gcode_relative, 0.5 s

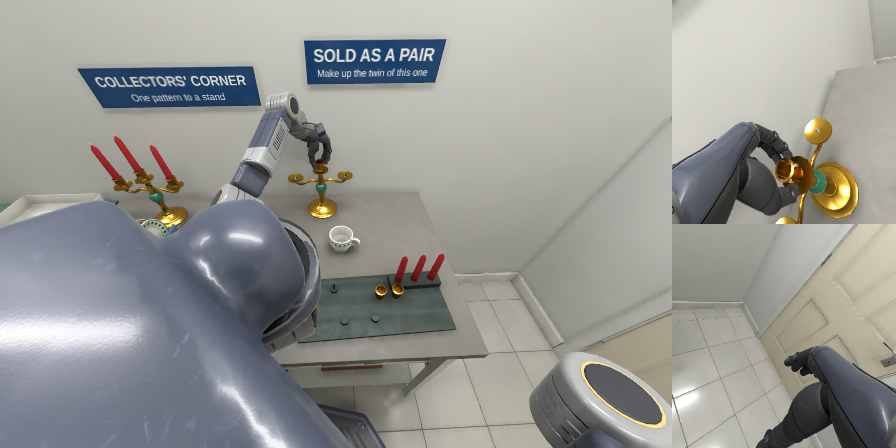R 398 -338 192, 0 0 -100, 100 0 0, 96, tips 15 -12 123, 21 106 124, 4 106 125, -13 107 122, -28 104 102. L 444 690 214, -1 0 -100, -96 -29 1, 30, tips 14 -24 124, 24 -69 125, 6 -69 125, -10 -42 56, -22 -41 51. Base. Head 55 46. Camera 79 68 663, 39 57 -72, 82 -57 0

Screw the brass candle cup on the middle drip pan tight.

T2 G91 G1 X0.4 Y-0.6 Z0.1 A-0.2 B-0.2 C53.8 S32.3
T2 M100 (thumb) 0.8 1.0 0.0
T2 M100 (ring) 0.6 1.3 5.4
T2 M100 (little) 0.6 2.6 4.1
